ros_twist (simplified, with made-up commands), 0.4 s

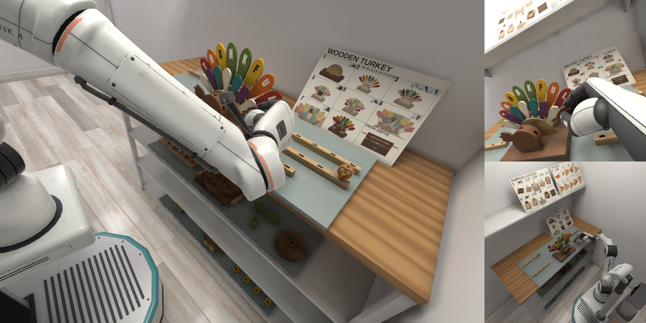R 630 -162 1004, 23 87 -44, 96 -13 26, 0, tips 24 74 169, 30 94 179, 5 92 178, -14 57 94, -30 56 85. Base. Camera 245 -550 1297, 54 54 -65, 78 -62 12

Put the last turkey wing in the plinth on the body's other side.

twist: {linear: {x: -0.018, y: 0.093, z: -0.014}, angular: {x: 0.29, y: 0.05, z: -0.01}}
gripper: {position: 0.000}
thumb: {thumb_x: 0.000, thumb_y: 0.000, thumb_z: 0.000}
index: {index_x: 0.000, index_y: 0.000, index_z: 0.000}
middle: {middle_x: 0.000, middle_y: 0.000, middle_z: 0.000}
ring: {ring_x: 0.000, ring_y: 0.000, ring_z: 0.000}
little: {little_x: 0.000, little_y: 0.000, little_z: 0.000}
cmd_vel: {linear: {x: 0.000, y: 0.000}, angular: {z: 0.000}}
